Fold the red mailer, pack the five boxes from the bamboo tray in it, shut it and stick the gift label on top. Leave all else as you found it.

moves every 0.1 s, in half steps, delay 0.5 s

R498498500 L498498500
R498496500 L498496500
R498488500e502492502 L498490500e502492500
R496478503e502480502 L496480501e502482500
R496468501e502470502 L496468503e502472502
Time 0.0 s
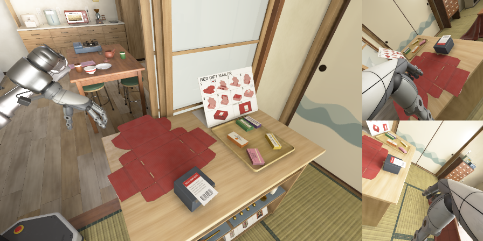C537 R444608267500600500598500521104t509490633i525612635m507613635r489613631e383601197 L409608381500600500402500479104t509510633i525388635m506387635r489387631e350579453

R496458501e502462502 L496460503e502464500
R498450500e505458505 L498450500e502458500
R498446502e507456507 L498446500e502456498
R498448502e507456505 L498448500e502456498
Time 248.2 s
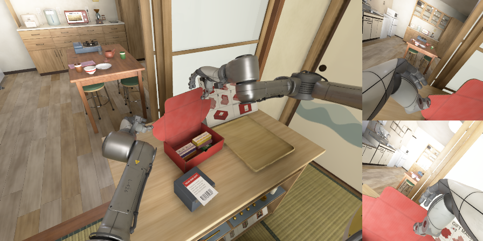C537 R512586416476591532445460573049t513518634i526583636m507584635r489543571e619578409 L463615392556550566576500436029t515472634i525426636m506427635r489456571e469596253

hold
hold
hold
Re490532487
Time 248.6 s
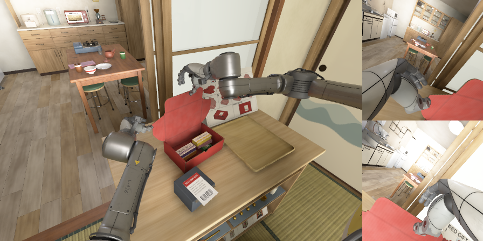C537 R505588422475591533445459573049t513518634i526583636m507584635r489543571e615576407 L463615392556550566576500436029t515472634i525426636m506427635r489456571e469596253

R504498497e479568471
Re471584458
Re468582450
R502498500502500500500e465578445
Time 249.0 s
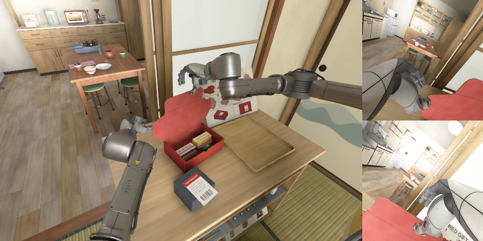C537 R505588422475591533445458572049t513518634i526583636m507584635r489543571e616577407 L463615392556550566576500436029t515472634i525426636m506427635r489456571e469596253

R504500499e471558454
Re484530474
hold
hold
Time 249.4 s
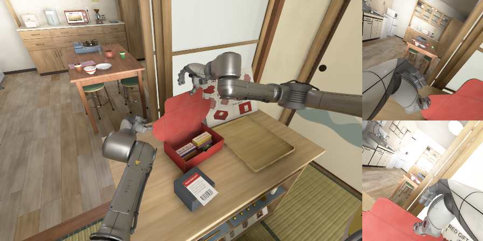C537 R505588422475591533445459572049t513518634i526583636m507584635r489543571e613587403 L463615392556550566576500436029t515472634i525426636m506427635r489456571e469596253

hold
R500510498498500498500t500501500i500498500m500499500e505492507
R499524496495498497500t501504500i500494500m500495500e510488513
R502532498496498499500t501505500e511498508
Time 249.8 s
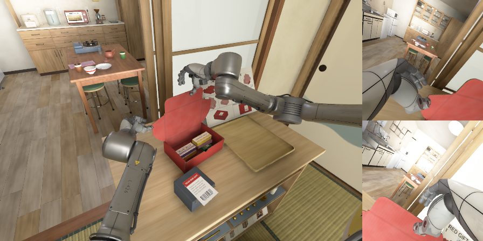C537 R505588422475591533444458572049t513518634i526583636m507584635r489543571e607599394 L463615392556550566576500436029t515472634i525426636m506427635r489456571e469596253

R504532497t501505500i500493500m500495500e508510501
R504532497t501504500i500493500m500495500
R504530497t501504500i500493500m500495500
R504518499t501504500i500493500m500495500
Rt501504500i500493500m500495500
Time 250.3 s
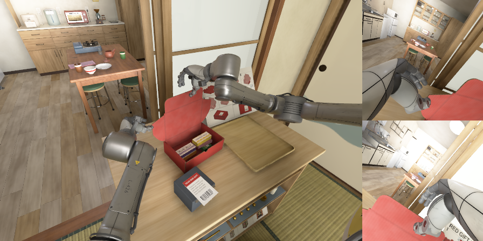C537 R504592422476592532444460572044t514520634i526580636m507581635r489543571e609598396 L463615392556550566576500436029t515472634i525426636m506427635r489456571e469596253

Rt501504500i500493500m500495500
Rt501504500i500493500m500495500
Rt501504500i500493499m500494500
Rt501504500i500493499m500494500
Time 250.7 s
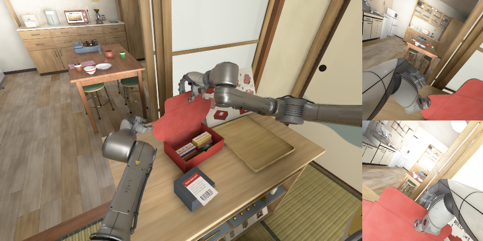C537 R505598422476592531444461573033t514524634i526572636m507575636r489543571e611601395 L463615392556550566576500436029t515472634i525426636m506427635r489456571e469596253

Rt501504500i500493499m500494500
Rt501505500m500494500
Rt501505500i499496500m500494500
Rt501505500m500494500
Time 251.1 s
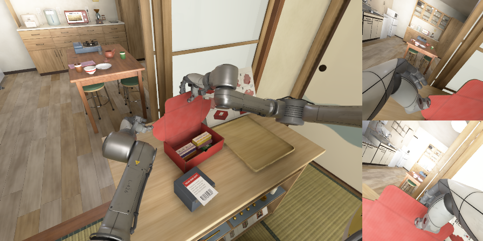C537 R505598422476592531444461573022t515529634i526564636m507569636r489543571e611601395 L463615392556550566576500436029t515472634i525426636m506427635r489456571e469596253

Rt501505500m500495500
Rt501505500
Rt500507498i499495498m499497498r500500499
Rt501514495i498491497m499494496r500500497
